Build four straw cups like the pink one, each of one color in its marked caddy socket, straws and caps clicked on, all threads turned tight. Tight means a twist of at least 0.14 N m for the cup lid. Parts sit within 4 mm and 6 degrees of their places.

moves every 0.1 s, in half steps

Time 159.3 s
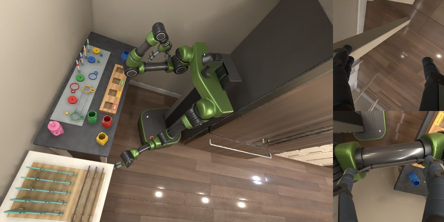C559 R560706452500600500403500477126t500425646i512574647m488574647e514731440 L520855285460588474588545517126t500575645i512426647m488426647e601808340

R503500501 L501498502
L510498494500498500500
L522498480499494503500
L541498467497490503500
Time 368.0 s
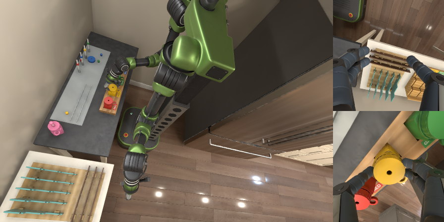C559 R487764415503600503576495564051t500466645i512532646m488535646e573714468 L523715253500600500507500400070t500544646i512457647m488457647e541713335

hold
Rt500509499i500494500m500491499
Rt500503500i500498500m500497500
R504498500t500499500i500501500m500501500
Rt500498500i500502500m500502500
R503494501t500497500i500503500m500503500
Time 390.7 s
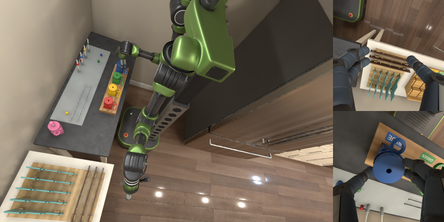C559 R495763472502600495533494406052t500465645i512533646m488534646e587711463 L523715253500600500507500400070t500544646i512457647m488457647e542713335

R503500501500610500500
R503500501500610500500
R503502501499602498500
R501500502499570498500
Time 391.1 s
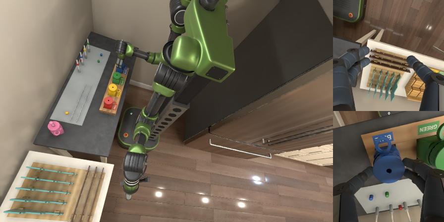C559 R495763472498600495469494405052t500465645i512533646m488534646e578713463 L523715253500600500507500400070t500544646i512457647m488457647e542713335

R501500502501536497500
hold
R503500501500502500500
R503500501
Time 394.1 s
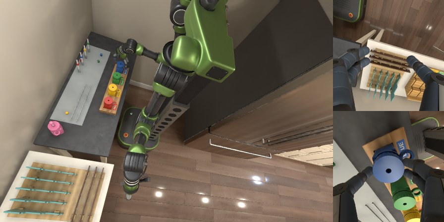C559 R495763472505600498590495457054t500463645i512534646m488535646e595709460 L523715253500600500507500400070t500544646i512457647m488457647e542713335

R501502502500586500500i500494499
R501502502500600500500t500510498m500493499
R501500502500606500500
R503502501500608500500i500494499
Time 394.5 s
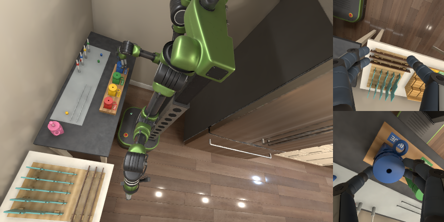C559 R495763472502600495546494411052t500465645i512533646m488534646e589711463 L523715253500600500507500400070t500544646i512457647m488457647e542713335

R501500502500608500500t500508499i500493499
R501502502500606500500
R503502501499606498500
R503502501501600497500
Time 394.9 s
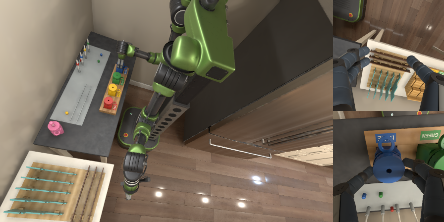C559 R495764472499600494482494402052t500465645i512533646m488534646e580713463 L523715253500600500507500400070t500544646i512457647m488457647e542713335

R503500501501570497500
R501500502500536500500
hold
R503500501500502500500
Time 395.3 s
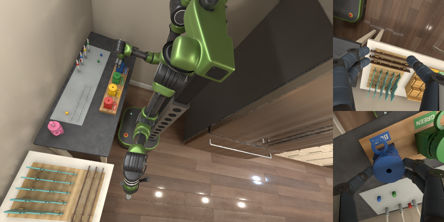C559 R495764472498600495460494409052t500465645i512533646m488534646e576714463 L522715253500600500507500400070t500544646i512457647m488457647e542713335

hold
hold
Rt500507499i500495499m500495499
R501500502500498500500t500502500i500498500m500498500
Rt500499500i500501500m500501500
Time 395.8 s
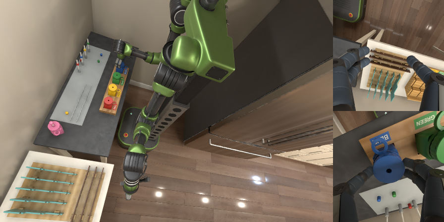C559 R495764472498600495460495408052t500465645i512534646m488535646e575714463 L522715253500600500507500400070t500544646i512457647m488457647e542713335

R503500501500490500500t500498500i500502500m500502500
R501500502500458500500t500497500i500503500m500503500
R501500502498422501500i500503500m500503500
R501500502498392501500t500498500
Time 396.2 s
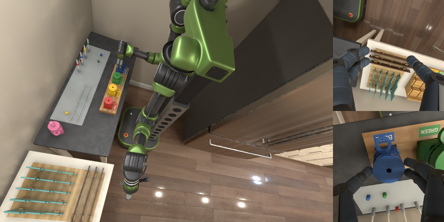C559 R495764472500600494489494401059t500462645i512537646m488538646e578713463 L522715253500600500507500400070t500544646i512457647m488457647e542713335

R503500501500376500500i500502500
R503498501501370502500
R500498500501370502500
R500498500499372503500
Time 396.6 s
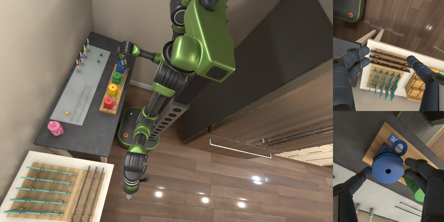C559 R495764472505600495563493423060t500461645i512538646m488538646e589711463 L523715253500600500507500400070t500544646i512457647m488457647e541713335

R500498500500378504500
R499498503500412504500
hold
hold
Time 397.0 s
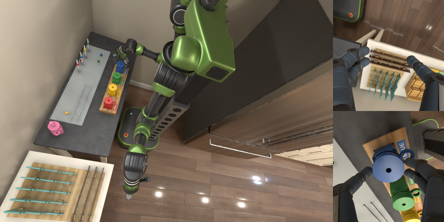C559 R495763472505600498592495461060t500461645i512538646m488538646e594709460 L523715253500600500507500400070t500544646i512457647m488457647e542713335

hold
hold
Rt500503500i500497500m500497500
Rt500505500i500495500m500495500
R503500501500502500500
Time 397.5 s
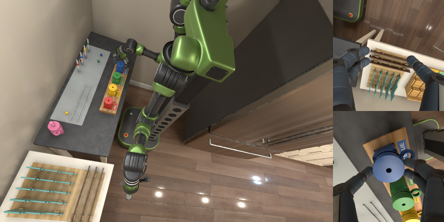C559 R495763472505600498592495461055t500463645i512535646m488536646e595709460 L523715253500600500507500400070t500544646i512457647m488457647e542713335

Rt500505500i500495500m500495500
R503500501500502500500t500501500i500499500m500499500
R503500501500508500500t500505500i500497500m500497500
R503500501500532500500t500510498i500493499m500493499
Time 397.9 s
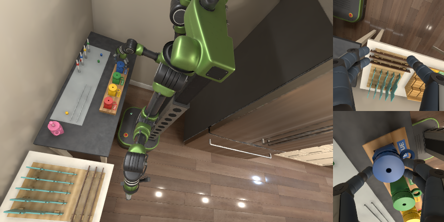C559 R495763472505600498591495459054t500464645i512534646m488535646e595709460 L523715253500600500507500400070t500544646i512457647m488457647e542713335

R503500501500560500500t500513498i500491499m500491499
R501502502500584500500
R501502502500596500500t500513498i500490499m500490499
R501502502500602500500
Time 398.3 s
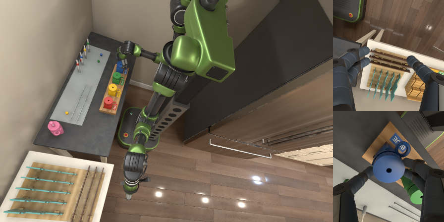C559 R495764472503600495559494419051t500465645i512533647m488534647e591710463 L523715253500600500507500400070t500544646i512457647m488457647e542713335

R503502501500604500500i500490498m500490498
R503502501500604500500
R503502501499604498500
R503500501499604498500
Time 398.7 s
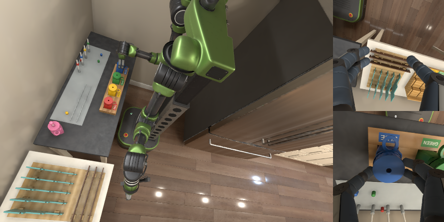C559 R495764472500600494507494400051t500465645i512533646m488534646e583712463 L523715253500600500507500400070t500544646i512457647m488457647e542713335

R503502501499598498500
R503502501501570497500
hold
R503500501
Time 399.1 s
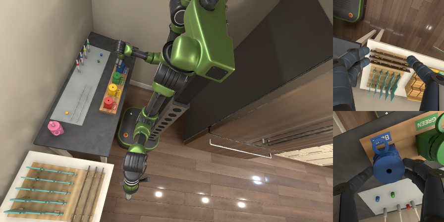C559 R496764472498600495463495407051t500465645i512533646m488534646e576714463 L522715253500600500507500400070t500544646i512457647m488457647e542713335

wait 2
Rt500506499i500496499m500495499
R501498502t500499500i500499500m500499500
Rt500498500i500501500m500501500
R501494502500504504500t500498500i500503500m500502500
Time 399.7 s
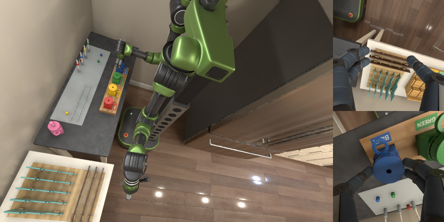C559 R496764472499600495462495407054t500463645i512534646m488535646e576714463 L523715253500600500507500400070t500544646i512457647m488457647e542713335

R503482501501502514500t500497500i500504500m500503500
R498466501504500526500t500498500
R472442500505494528500
R436430502503488523500
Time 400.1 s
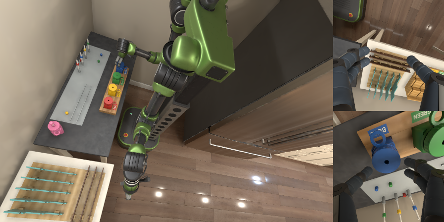C559 R492757472485599497464492407059t500461645i512537646m488538646e580713463 L523715253500600500507500400070t500544646i512457647m488457647e541713335

R391444502501480508500i500501500
R358470505500474494500
R339490506500470483500
R334498506499470477500
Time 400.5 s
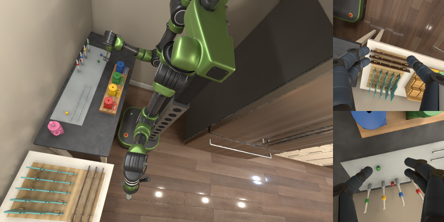C559 R468751473490599495479493402060t500461645i512538646m488538646e558714462 L523715253500600500507500400070t500544646i512457647m488457647e542713335

R336498505498470479500
R340498503499470486500
R346496503497470493500
R357496503497472499500
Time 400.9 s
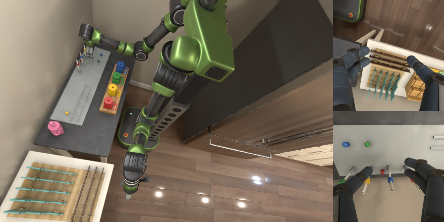C559 R439751473501600493497493400060t500461645i512538646m488538646e527707461 L522715253500600500507500400070t500544646i512457647m488457647e542713335

R381498504498476501500
R411500503499482503500
R449500501
hold
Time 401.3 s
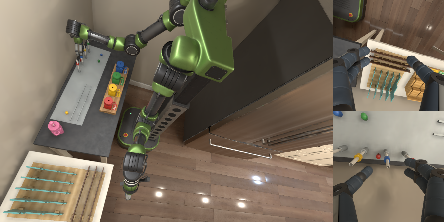C559 R424751473502600492507492401060t500461645i512538646m488538646e511699462 L522715253500600500507500400070t500544646i512457647m488457647e542713335

R498498501501498502500
hold
R503500503
Rt500504500i500496500m500496500
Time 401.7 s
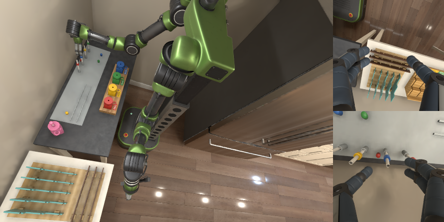C559 R423751473501600493508493401060t500461645i512538646m488538646e511698461 L523715253500600500507500400070t500544646i512457647m488457647e542713335

R501510504500496500500t500512500i500488500m500488500
R500516504501492502500m500488500
R501522504501490502500t500512500i500488500m500488500
R501524504t500501500i500499500m500499500
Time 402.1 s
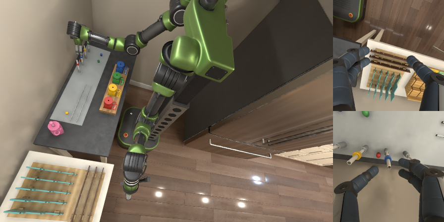C559 R423754474501600493512493401034t500474645i512525646m488525647e511699461 L522715253500600500507500400070t500544646i512457647m488457647e542713335

R503526503t500505499i500497499m500496499
R503526501t500505500i500496500m500495500
R503524501t500504500i500496500m500495500
R501524502t500503501i500497501m500496501
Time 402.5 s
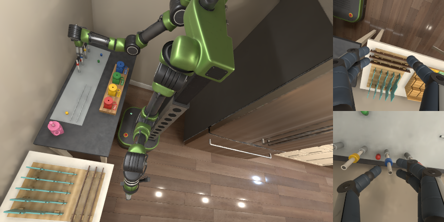C559 R423759474501600493513493401027t500478645i512522646m488521646e512699462 L522715253500600500507500400070t500544646i512457647m488457647e542713335

R501524502t500501500i500499500m500499500
R503524501t500506498i500496499m500495499
R503524501t500502500i500499500m500498500
R503522501t500505499i500496499m500495499
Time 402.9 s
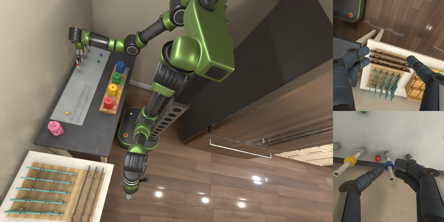C559 R423764474501600493513493401020t500481645i512520646m488518646e511699462 L522715253500600500507500400070t500544646i512457647m488457647e542713335

R503514501t500498501i500500501m500501500
hold
hold
hold
Rt500504500i500495500m500497500
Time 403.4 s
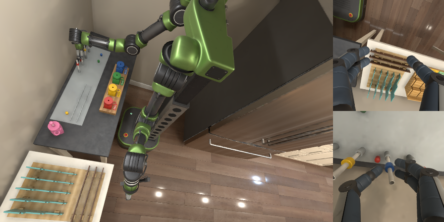C559 R423765474501600493513493401022t500480645i512520647m488519646e511699461 L522715253500600500507500400070t500544646i512457647m488457647e542713335

Ri500494500m500496500
Rt500505500m500496500
Rt500504500i500494499m500496500
Rt500504500i500494499m500496500
